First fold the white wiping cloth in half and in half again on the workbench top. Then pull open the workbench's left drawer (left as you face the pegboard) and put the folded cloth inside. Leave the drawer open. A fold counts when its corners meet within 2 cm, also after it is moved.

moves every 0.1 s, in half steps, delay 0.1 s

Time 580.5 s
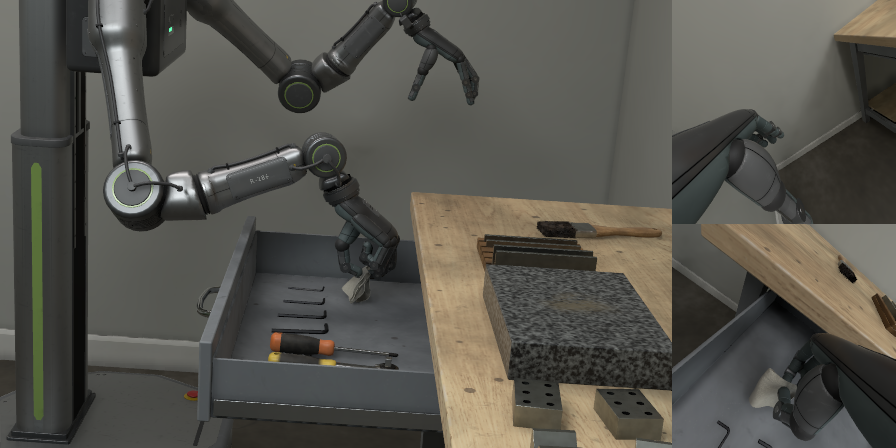C516 R524666730487599501599513498000t521544628i522562630m508553576r488550568l474549562e423627720 L568605903500600500400500502114t518513647i525376648m505376649r485375645l467377622e484607927

hold
hold
hold
hold
L498498501
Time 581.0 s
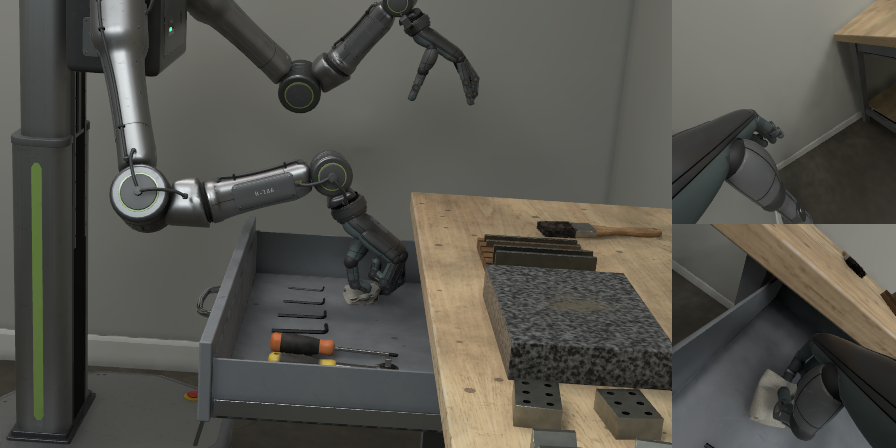C516 R527670730489599500599511498000t521544628i522562630m508553576r488550568l474549562e424628722 L568605903500600500400500502114t518513647i525376648m505376649r485375645l467377622e484607927

R498496501t501503498i501497498m500499501r500500501l500500501
R498494501t500497499i499505499m500500502r500499502l501499502
R498492501t500491500i498514500m499499509r500498508l501498507
R498492501t500489501i498516500m499499506r500499505l500499504
R500490500t500491501l500499503
R498488501m500500503r500500502l500500502
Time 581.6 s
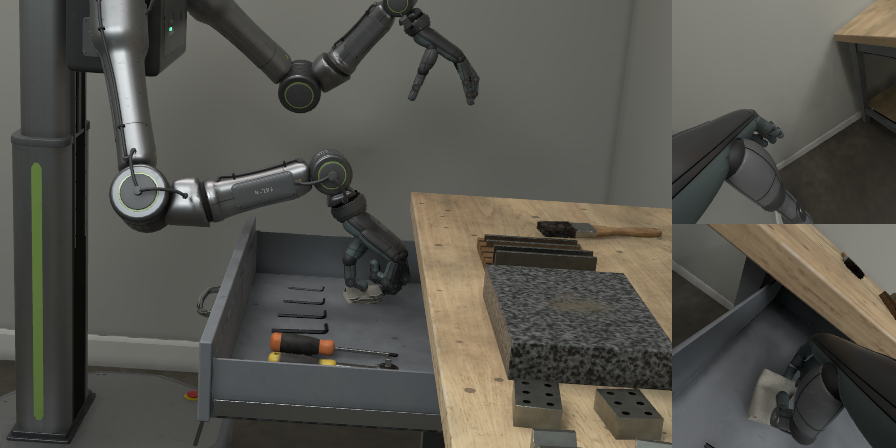C516 R527669730489599500599511498013t521534628i521577630m507552583r488549574l474547567e424628722 L568605903500600500400500502114t518513647i525376648m505376649r485375645l467377622e484607927

R498476501m500500505l501499503
R494458500r500500502
R487428501r500500502
R479398502l500500501
R473376503r500499502
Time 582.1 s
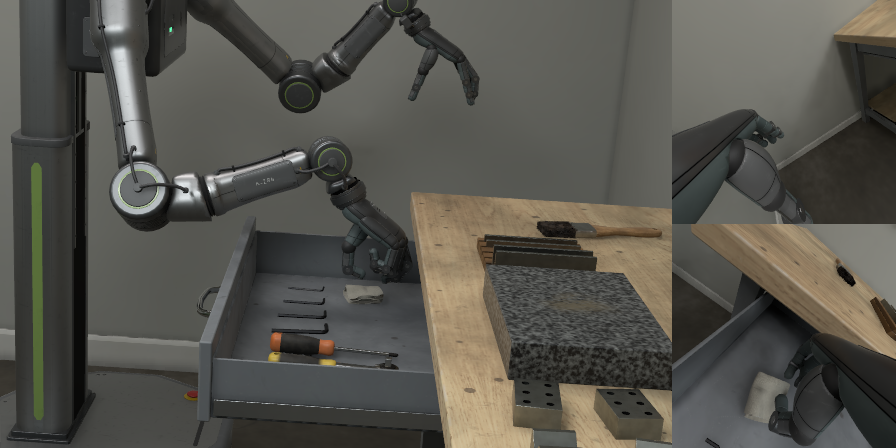C516 R526662730489599500599511498015t521533628i521579630m507552588r488548577l475546570e424626719 L568605903500600500400500502114t518513647i525376648m505376649r485375645l467377622e484607927

R468364502
R464360502
R462358503
R462366503
R466378501
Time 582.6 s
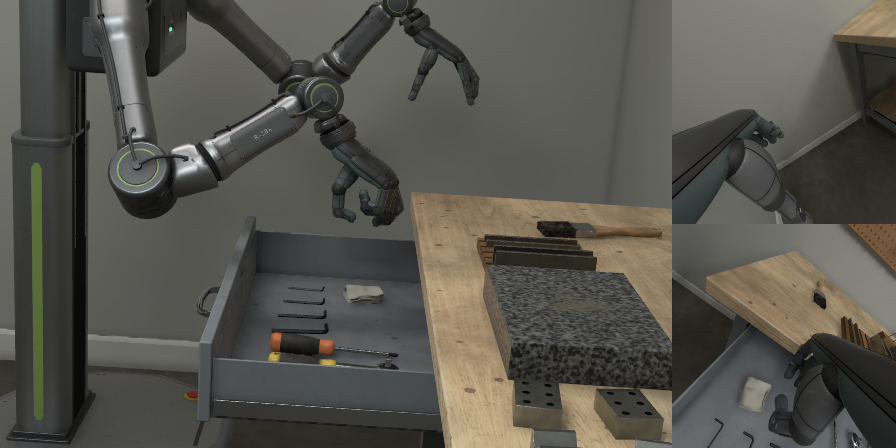C516 R519632730490599500599510498015t521533628i521579630m507552588r488548579l474546571e427612702 L568605903500600500400500502114t518513647i525376648m505376649r485375645l467377622e484607927

R473406503
R484442502
hold
hold
R498496501
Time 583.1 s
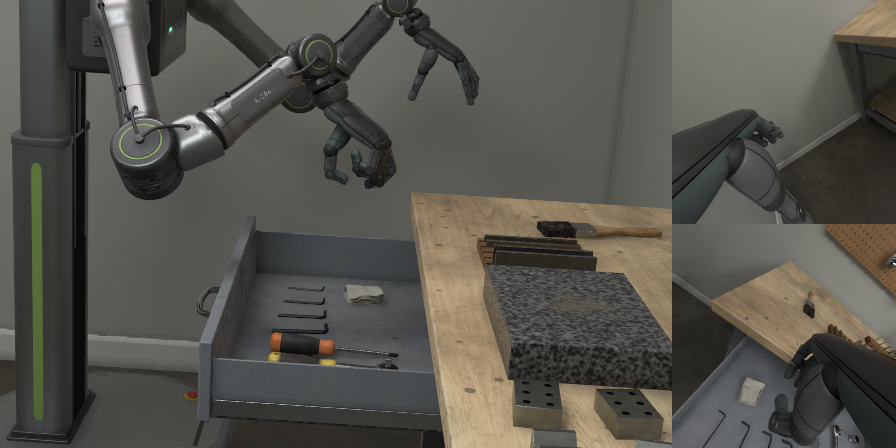C516 R516620730489599500599511498015t521533628i521579630m507552588r488548579l474546571e430604694 L568605903500600500400500502114t518513647i525376648m505376649r485375645l467377622e484607927

hold
hold
hold
hold
hold
